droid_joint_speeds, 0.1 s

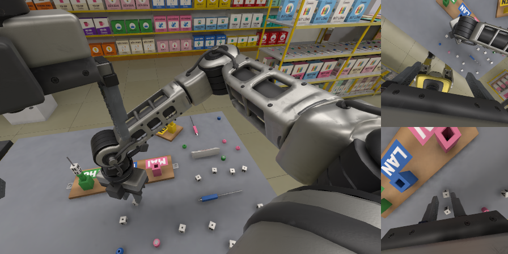R joints 91 23 -115 104 -95 66 134, 389 -65 40, 0 0 -100, -80 -60 0, 30. L joints 122 12 -80 104 -55 97 -83, 278 -23 367, 0 0 -100, 0 -100 0, 110. Torso joints 468. Base. Camera 105 -54 500, 59 -48 -65, -63 -78 0

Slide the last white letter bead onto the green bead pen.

[-0.14, -0.03, -0.08, -0.09, -0.13, -0.10, 0.01, 0.73, 0.00, 0.00, 0.00, 0.00, 0.00, 0.00, 0.00, 0.00, 0.000, 0.000, 0.000, 0.00]
